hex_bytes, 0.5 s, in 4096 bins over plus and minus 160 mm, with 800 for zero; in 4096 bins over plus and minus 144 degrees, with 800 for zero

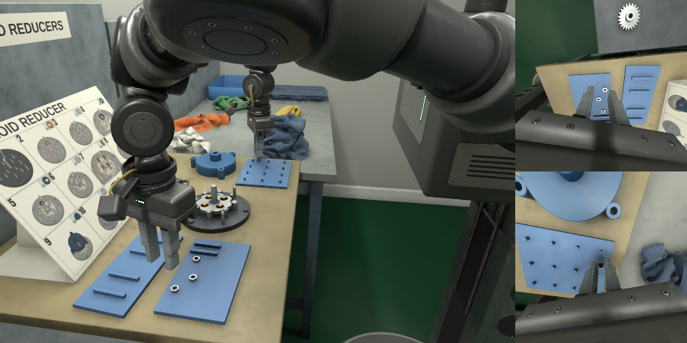R 2 417 1014, 0 100 0, -25 0 97, 13. L -142 339 418, 0 100 0, -89 0 46, 26. Base. Camera 1306, 0 43 90, 100 0 0

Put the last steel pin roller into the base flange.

8506C86878018007EBF13800800800800800800C30800800800
